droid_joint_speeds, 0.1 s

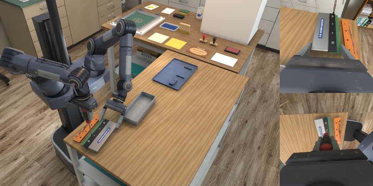R joints 18 35 43 75 -41 87 -77, 528 -213 196, 0 1 -100, -97 -23 0, 29. L joints -11 53 2 104 91 26 32, 503 -81 24, 26 -78 -58, -95 -32 0, 96. Torso joints 508. Camera 1221 -571 996, -53 53 -66, 71 71 1

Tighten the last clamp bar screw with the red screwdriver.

[0.28, 0.12, 0.31, -0.06, -0.21, 0.09, -2.22, 1.00, 0.00, 0.00, 0.00, 0.00, 0.00, 0.00, 0.00, 0.21, 0.000]
